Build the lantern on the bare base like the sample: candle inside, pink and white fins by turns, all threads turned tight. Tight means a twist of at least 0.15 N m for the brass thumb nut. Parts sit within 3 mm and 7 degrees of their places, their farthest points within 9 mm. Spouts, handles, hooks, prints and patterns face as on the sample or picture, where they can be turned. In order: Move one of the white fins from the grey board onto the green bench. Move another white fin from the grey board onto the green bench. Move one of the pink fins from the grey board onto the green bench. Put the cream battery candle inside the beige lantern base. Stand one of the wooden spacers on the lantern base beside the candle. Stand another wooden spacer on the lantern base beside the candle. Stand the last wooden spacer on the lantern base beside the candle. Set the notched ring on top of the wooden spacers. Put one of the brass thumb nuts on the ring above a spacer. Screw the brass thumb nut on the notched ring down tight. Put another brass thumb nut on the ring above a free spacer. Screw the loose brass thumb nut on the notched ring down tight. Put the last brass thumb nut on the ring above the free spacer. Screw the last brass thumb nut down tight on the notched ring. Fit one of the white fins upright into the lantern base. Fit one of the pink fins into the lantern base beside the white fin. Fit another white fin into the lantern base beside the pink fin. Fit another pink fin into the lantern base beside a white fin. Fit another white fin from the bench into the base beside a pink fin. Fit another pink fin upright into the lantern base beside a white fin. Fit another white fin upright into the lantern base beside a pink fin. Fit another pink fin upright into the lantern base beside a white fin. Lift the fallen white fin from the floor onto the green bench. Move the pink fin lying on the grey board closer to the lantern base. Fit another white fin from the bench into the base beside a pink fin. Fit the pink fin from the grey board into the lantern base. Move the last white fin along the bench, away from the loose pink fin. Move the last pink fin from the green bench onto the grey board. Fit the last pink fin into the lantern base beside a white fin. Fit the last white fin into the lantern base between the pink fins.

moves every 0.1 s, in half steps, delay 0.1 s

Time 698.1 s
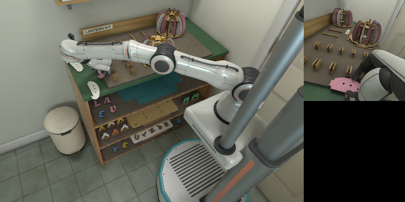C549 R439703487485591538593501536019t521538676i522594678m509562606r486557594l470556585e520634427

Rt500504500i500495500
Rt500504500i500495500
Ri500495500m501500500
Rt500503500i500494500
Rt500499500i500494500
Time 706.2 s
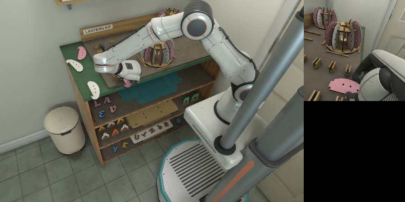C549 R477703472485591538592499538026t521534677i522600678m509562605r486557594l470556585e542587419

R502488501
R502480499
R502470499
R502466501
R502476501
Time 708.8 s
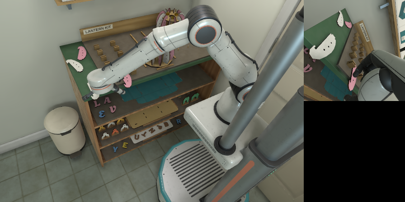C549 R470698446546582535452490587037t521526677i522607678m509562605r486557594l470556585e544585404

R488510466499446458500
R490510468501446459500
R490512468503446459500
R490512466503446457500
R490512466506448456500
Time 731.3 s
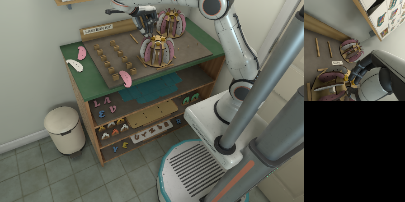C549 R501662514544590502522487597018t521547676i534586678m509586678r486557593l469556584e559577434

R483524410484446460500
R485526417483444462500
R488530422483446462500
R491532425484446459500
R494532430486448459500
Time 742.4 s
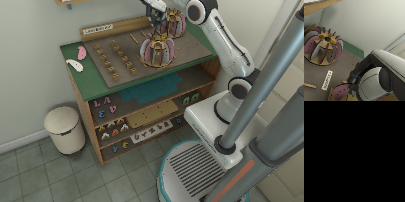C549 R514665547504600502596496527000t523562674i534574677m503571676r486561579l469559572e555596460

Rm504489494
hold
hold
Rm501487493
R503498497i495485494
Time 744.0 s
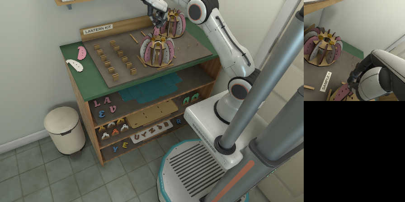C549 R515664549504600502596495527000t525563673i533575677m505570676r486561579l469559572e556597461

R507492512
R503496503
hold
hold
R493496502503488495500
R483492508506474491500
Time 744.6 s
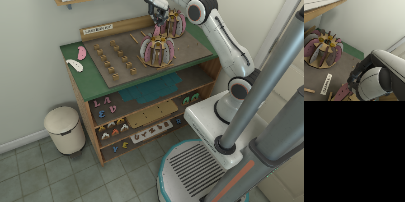C549 R516663551505600502596495528000t525563673i533575677m505570676r486561579l469559572e555598462

R475490510509464488500
R472488511510458486500
R468486510512452487500
R466484512511450489500
R463482509510450494500
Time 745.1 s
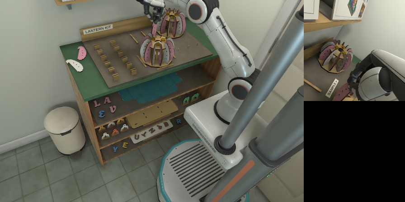C549 R509661555514598513578481560000t525563673i533575677m505570676r486561579l469559572e555591454

R459484506507450498500
R457486497504450501500
R456486492499448504500
R458486487495448505500
R463486484493450504500
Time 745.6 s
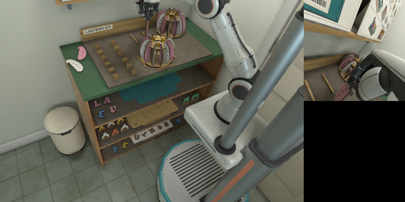C549 R496658556508598521542478588000t525563673i533575677m505570676r486561579l469559572e562581446

R464490478488450505500
R467490475486450507500
R471492469486450507500
R472492466486452507500
R474492464483452508500
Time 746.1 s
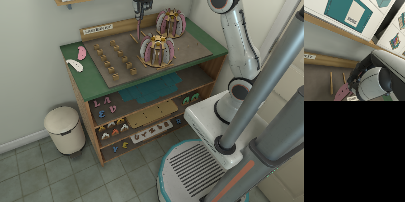C549 R486657548499599510498490599000t525563673i533575677m505570676r486561579l469559572e570574442

R477494463483452508500
R479494461488452507500
R482496460490450506500
R482494458492448506500
R487498457495450505500
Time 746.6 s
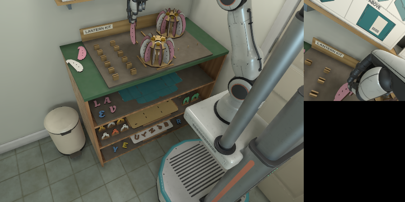C549 R479656537494600497454500589000t525563673i533575677m505570676r486561579l469559572e576571441

R489498456497450505500
R489498456497450505500
R492500459498448508500
R492502461500448508500
R493502463501450511500
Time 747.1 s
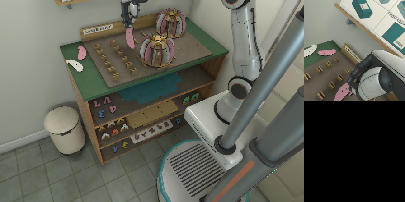C549 R476657526494600492419500558000t525563673i533575677m505570676r486561579l469559572e578570441

R495504464501452513500
R499504467502452515500
R498504468504452518500
R500502471506454522500
R499504473508456525500
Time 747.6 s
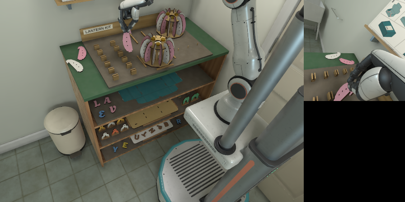C549 R473658516486599493402487516000t525563673i533575677m505570676r486561579l469559572e579571444

R501508473508458525500
R500514477506462524500
R500518484504474518500
R502520492500486508500
R503512497
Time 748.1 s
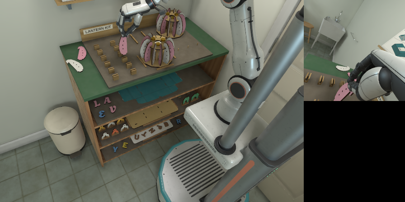C549 R472662511470595493406469484000t525563673i533575677m505570676r486561579l469559572e578574449

hold
hold
R502498499
R502504499501500502500
R502508499
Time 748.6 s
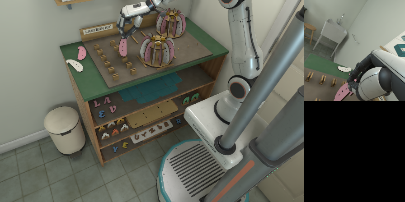C549 R472664511469595492407468483000t525563673i533575677m505570676r486561579l469559572e578574449

R502510499
R502508499
R502508499
R502508499
R502510499
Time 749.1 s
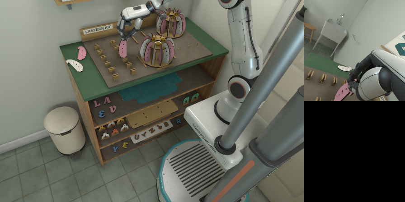C549 R472667511469595492407468483000t525563673i533575677m505570676r486561579l469559572e578575450

R502510499
R502510499
R502508499
R502508499
R502508499
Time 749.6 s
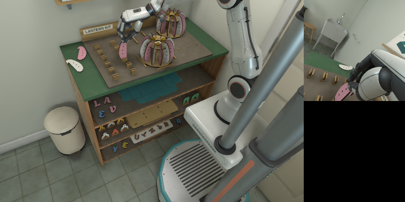C549 R472670511469595492407468483000t525563673i533575677m505570676r486561579l469559572e577575451

R502510499
R502510499
R502510499
R502508499
R502498499
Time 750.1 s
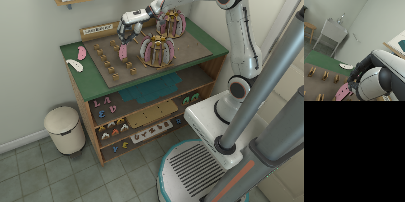C549 R472672510469595492407468483000t525563673i533575677m505570676r486561579l469559572e577576452

hold
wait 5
R504496501
R504494501
R506494502
R508496502
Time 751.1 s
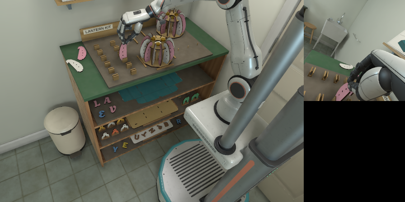C549 R472672511469595492407468483000t525563673i533575677m505570676r486561579l469559572e577576452

hold
R504498499
R502502499
R502506499
R502508499
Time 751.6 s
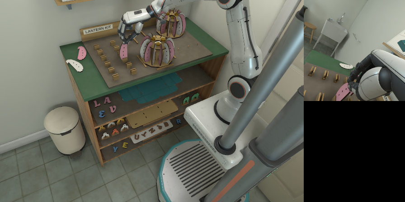C549 R473672511469595492407468483000t525563673i533575677m505570676r486561579l469559572e577576452

R502508499
R502506499
R502506499
R502506501
R502498499
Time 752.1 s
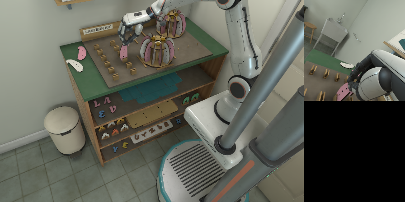C549 R473674511469595492407468483000t525563673i533575677m505570676r486561579l469559572e576576453

hold
hold
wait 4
Rt499515493i498492496m502494496r500499502l501499502
Rt497495500i500506500m503509500r500497509l501498505
Rt496481503i501513501m502517501r500497508l501497510
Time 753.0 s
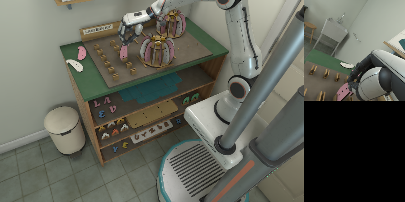C549 R473674511469595492407468483000t525563673i533576677m506571676r486560580l469559573e577576452

Rt495478504i501514501m501518502r500498511l501498506
Rt494477504i500511501m502518503r500499507l500499503
Rt498489501i500506500r500499504l500500502
Rt500498500i500502500m501503500r500500502
Rt501503500m500497500l501500502
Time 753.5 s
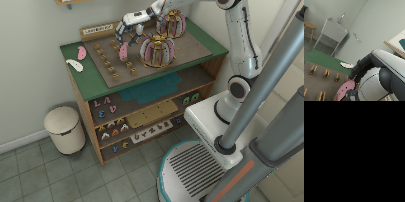C549 R473674511469595492407468483034t521538677i534592678m509595678r486557593l469556581e576576452

Ri500499500r500500501l501500502
Rt500502500m500498500l501500502
Rl500500502
R505498497
hold
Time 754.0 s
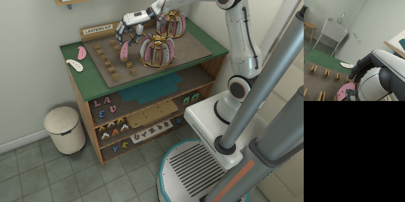C549 R473674511469595492407468483028t521541677i534591678m509591678r486557594l470556584e577576452

R502496499
R502490501
R502482499
R502472499
R502468499
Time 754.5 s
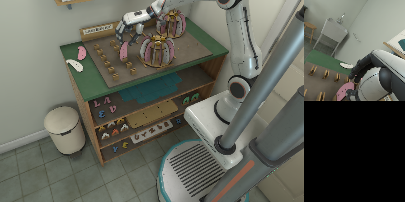C549 R473672511469595492407468483028t521542677i534591678m509591678r486557594l469556584e577575451

R502470501
R502474499500504500500t500504500i500497500m500497500
R501486498497520495500t500506500i500495500m500495500
R499494498496538491500i500495500m500495500
R497496497495552486500t500502500i500499500m500499500
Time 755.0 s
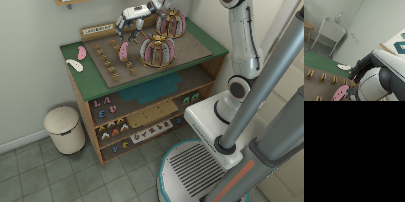C549 R473666511470595494405470493021t521546677i534587678m509588678r486557594l469556584e580572446

R498498499496556484500t501510497i499495498m500495498r500500498l501500499
R498498499495552486500t500503499i500498499m500498499r499500500l501500500
R500498500497544489500t501511497i499494499m499494498r500501497l501500498
R500496500498538491500t501516495i499492498m499492497r500500496l500500496
R498498499500532492500t502519493i498491497m499491496l501500496
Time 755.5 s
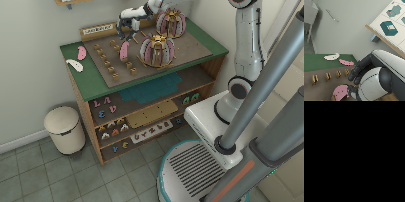C549 R472667511481598499409483537006t522555675i533582677m509582676r486557592l470556583e582567435

R498496499500528492500t499491503i501504501m501504502r500500503l500500502
R499498498500526492500r500500503l500500503
R500498500500526494500i501505502r500500503
R500498500498526493500m500502501r500500501l500500502
R500498500498526493500t500498500r500500501
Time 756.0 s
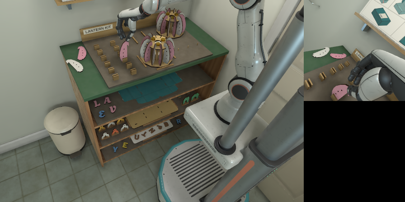C549 R472667512488599501421490560013t521550677i534584678m509584678r486557593l469556584e581566432

R498498499498526491500
R498498499498530491500
R499498502499534489500
R499498502499534489500
R499500502498532491500
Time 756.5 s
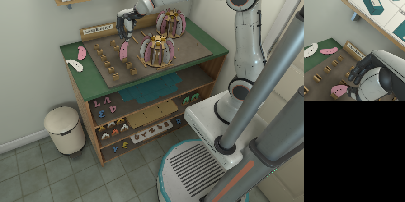C549 R471667512496600501440497580014t521549676i534584678m509584678r486557594l469556585e576567431

R500500500498526493500
hold
hold
R504496499501500498500
hold
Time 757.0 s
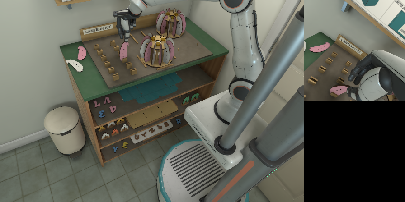C549 R471667512500600500453500588014t521549676i534584678m509584678r486557594l469556585e573569432

hold
hold
R504506501
R502516501
R502524501500502500500
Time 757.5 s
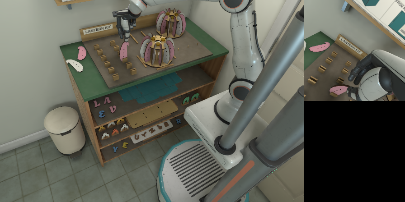C549 R471668512500600500453500588014t521549676i534584678m509584678r486557594l469556585e573569432

R502528499
R502524499
R502518499
hold
R504502499
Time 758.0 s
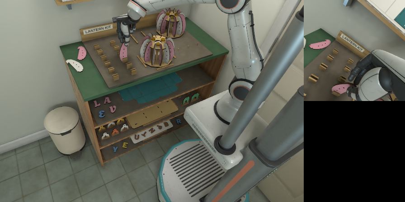C549 R471675512500600500453500588014t521549676i534584678m509584678r486557594l469556585e571570433

hold
Rt500502500i500498500m500497500
Rt500505500i500496500m500495500
Ri500495500m500495500
Rt500504500i500495500m500495500
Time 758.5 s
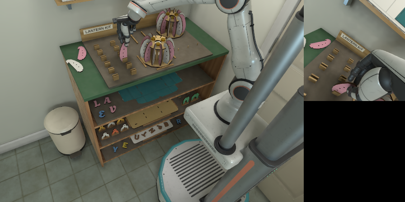C549 R471675512500600500453500588008t522552677i534581678m509581678r486557594l469556585e571570433

Rt500504500i500495500m500495500
Rt500499500i500495500m500498500
Rt500501500i500499500
Rt501509497i499497498m500497498r500500498l501500498
Rt501517494i498496497m499494496r500500496l501500496
